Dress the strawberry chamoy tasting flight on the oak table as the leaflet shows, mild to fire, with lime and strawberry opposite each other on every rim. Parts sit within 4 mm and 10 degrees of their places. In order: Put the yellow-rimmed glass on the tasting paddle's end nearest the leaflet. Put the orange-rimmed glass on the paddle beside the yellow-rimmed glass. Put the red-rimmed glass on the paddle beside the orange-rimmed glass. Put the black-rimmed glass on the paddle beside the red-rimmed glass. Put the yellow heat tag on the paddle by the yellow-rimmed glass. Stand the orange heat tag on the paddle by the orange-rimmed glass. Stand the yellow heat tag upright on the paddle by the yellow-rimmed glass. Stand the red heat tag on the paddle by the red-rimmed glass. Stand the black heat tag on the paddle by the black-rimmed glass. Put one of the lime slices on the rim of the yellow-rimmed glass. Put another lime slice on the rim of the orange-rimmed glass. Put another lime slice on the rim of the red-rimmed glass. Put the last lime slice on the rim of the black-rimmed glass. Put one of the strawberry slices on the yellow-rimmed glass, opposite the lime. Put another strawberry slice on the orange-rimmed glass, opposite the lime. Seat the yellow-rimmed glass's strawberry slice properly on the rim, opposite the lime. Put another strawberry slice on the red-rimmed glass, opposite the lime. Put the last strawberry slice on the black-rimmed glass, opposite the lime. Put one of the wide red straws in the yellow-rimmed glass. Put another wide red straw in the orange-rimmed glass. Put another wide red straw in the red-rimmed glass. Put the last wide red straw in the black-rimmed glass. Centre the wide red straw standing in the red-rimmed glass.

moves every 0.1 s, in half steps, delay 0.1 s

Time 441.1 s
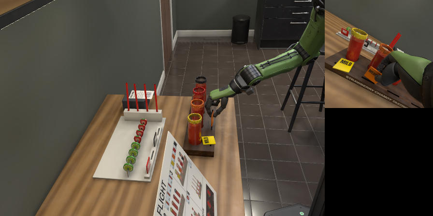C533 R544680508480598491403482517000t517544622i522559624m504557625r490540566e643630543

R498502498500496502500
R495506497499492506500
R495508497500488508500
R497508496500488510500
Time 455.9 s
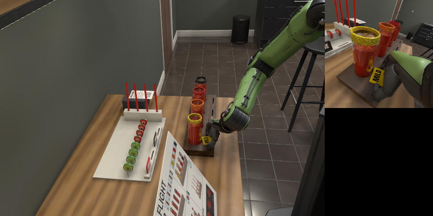C533 R534693480466594499498500600032t517515608i516580609m506543575r490540566e589629513

Rt498499500
hold
R498504502
Rt497499501i499500501
hold
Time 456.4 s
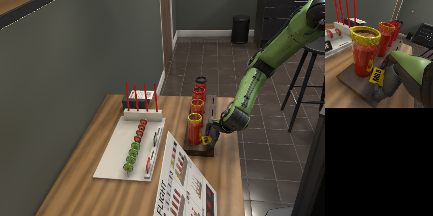C533 R533693480467594499498500600032t517515608i516580609m506543575r490540566e589629513

R498506502
R498506502500500498500t497498501
hold
hold
Rt499503499i501495499
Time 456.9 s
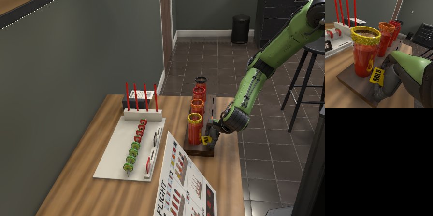C533 R533693480467594500498500600032t516515608i515580609m506543575r490540566e589629512

R498506504500500500500t500505499i501494499
hold
Rt499502500i500499500
Ri500497499m500500499r500500499
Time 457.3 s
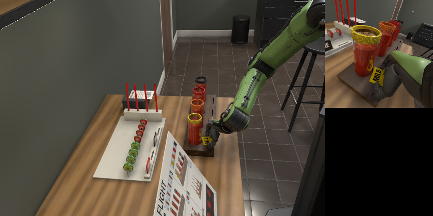C533 R533694480467594499498500600028t517516607i516576608m506543574r490540566e589629512

Rt499503500i500496499m500500497r500500497
hold
Rt500505499i501494499m500500497r500500497
R498504504t499505499m500500497r500500497
R498506504
Rm500500497r500500497
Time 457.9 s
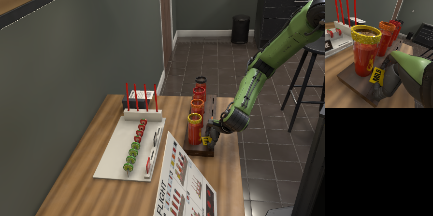C533 R533694480467594499498500600028t517517607i516576608m506543571r490541562e589629512

R498506506
Rm500500497r500501498
hold
R498506506502500498500m500500497r500501498
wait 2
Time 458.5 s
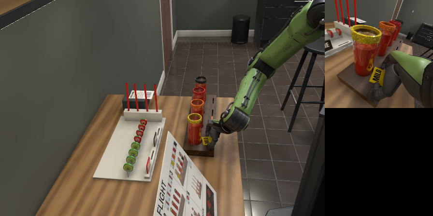C533 R533694480467595500498500600028t517517607i517576608m506544565r490542558e589629512

hold
R498498506500496500500
R498490506500490500500
R498482506500484500500
R500474504500480502500
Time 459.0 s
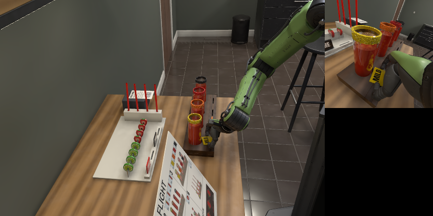C533 R533693480468595499495500600028t517517607i516576608m506544564r490542557e589628514

R500468502500476502500
R500466502500474502500
R498464502500470502500
R498462502500468504500
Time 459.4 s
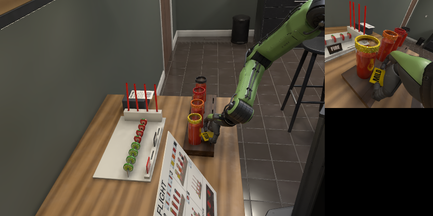C533 R533687481467594493479499598028t516517607i516576608m506544564r490542557e588622520

R500462502500464504500
R500464502500464502500
R500470502500464502500
R498474500500464500500
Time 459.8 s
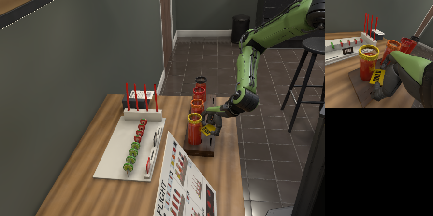C533 R533680481467593486456498590028t516517607i516576608m506544564r490542557e582609529

R498478500500466498500
R498484500500470498500
R500490498500482498500
hold
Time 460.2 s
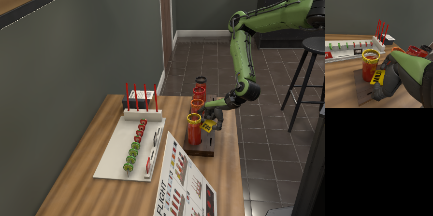C533 R533675481473594478434499575028t516517607i516576608m506543564r490542557e569589532

Rt500503499i500496499m500501500r499501500
Rt500503500i500498500
Rt501502500i500496501m500500510r500498509
Rt501502500
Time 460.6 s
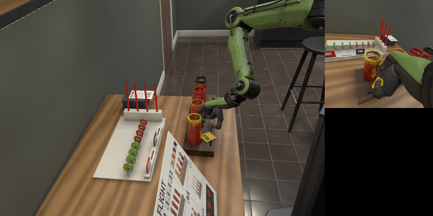C533 R533674481473594477433499575019t516523606i517569607m506544565r490542557e569589532

Rt501503501i500496501
Rt501504500i501495500
Ri501495500
Rt501504500i501495500
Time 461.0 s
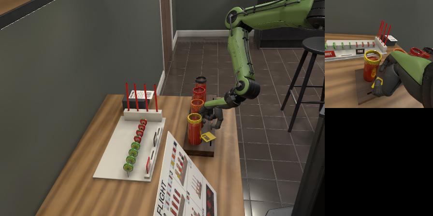C533 R533674481473594478434499575014t517526607i517565608m506543574r490540566e569589532

Rt500503500i500495500
Rt500503500i500495500
Rt500503500i501495500
Rt500504500i501495500
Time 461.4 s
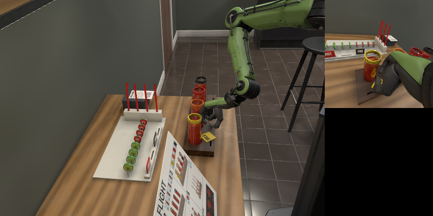C533 R533674481473594478434499575006t518530606i518558608m506544574r490540566e569589532

Rt500504500i501495500
Rt500504500i500495500
Rt500504500
Rt500499500i499507500
